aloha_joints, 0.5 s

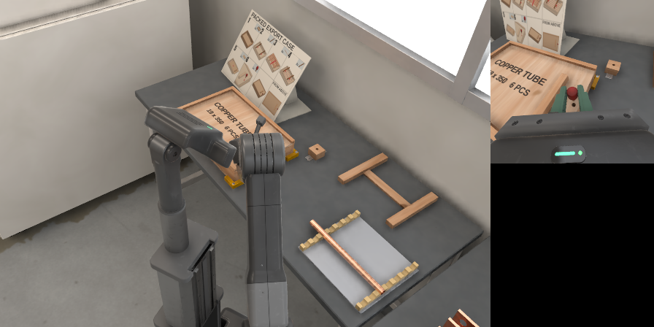R joints -123 49 84 -101 24 -60, -270 654 119, -5 83 -56, 100 6 0, 20. Torso joints 428. Base. Camera 215 -467 1225, -32 64 -70, 88 47 3
[-2.145, 0.851, 1.463, -1.762, 0.427, -1.051, 0.18, 0.428, 0.000, 0.000, 0.000]

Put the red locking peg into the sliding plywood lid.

[-2.152, 0.849, 1.482, -1.773, 0.439, -1.037, 0.00, 0.428, 0.000, 0.000, 0.000]
